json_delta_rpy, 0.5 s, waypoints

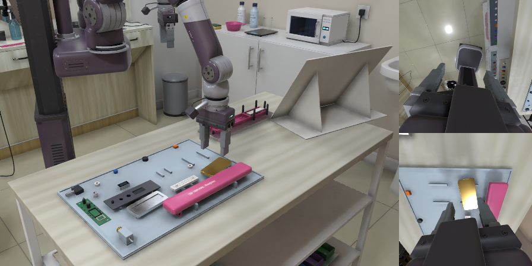R 285 -550 79, 0 2 -100, 56 -83 -2, 56. L 333 107 236, 0 0 -100, 0 -100 0, 94. Base. Camera -70 -1414 572, 30 85 -43, 94 -34 0

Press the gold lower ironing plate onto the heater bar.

{"right": {"position": {"x": 2.8, "y": -8.6, "z": -20.9}, "rotation": {"roll": -0.5, "pitch": -0.1, "yaw": 0.2}}, "left": {"position": {"x": 0.0, "y": 0.7, "z": -0.1}}}
